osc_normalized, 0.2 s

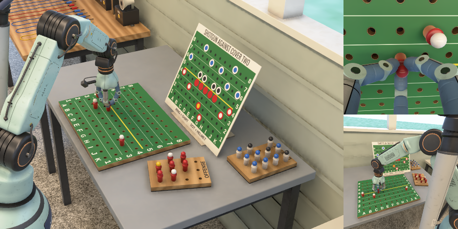R 284 436 58, 0 6 -100, 24 97 5, 8, tips 0 -10 145, 11 7 145, -11 7 145. Base. Camera 190 -1247 1092, 17 82 -55, 98 -20 1

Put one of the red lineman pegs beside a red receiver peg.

[-0.001, -0.001, -0.007, 0.000, 0.000, 0.000, 0.75, 0.000, 0.032, -0.027, -0.026, -0.018, -0.032, 0.020, -0.031, -0.028, 0.000, 0.000, 0.000]
